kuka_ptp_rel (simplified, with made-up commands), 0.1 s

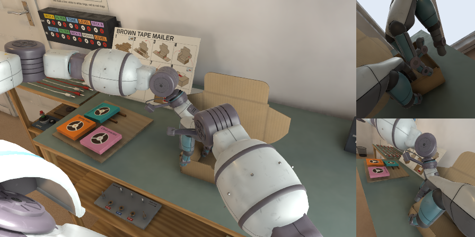R joints 67 58 -43 127 66 -60 26, 597 -122 98, -9 26 -96, 81 58 8, 27, tips 22 25 153, 22 91 155, 9 54 93. L joints 110 27 -95 95 93 -46 -22, 693 -113 34, 1 0 -100, -9 100 0, 32, tips 21 -31 153, 30 -84 155, 6 -84 155. Torso joints 405. Base. Camera 56 -500 710, 66 47 -59, 54 -84 -6

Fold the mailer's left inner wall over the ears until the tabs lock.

R: PTP_REL {A1 -0.42, A2 0.21, A3 -0.01, A4 -0.29, A5 0.05, A6 0.51, A7 -0.48}
R: GRIP(27.0)
L: PTP_REL {A1 -0.08, A2 -0.16, A3 0.06, A4 -0.36, A5 0.13, A6 -0.07, A7 -0.25}
L: GRIP(30.9)
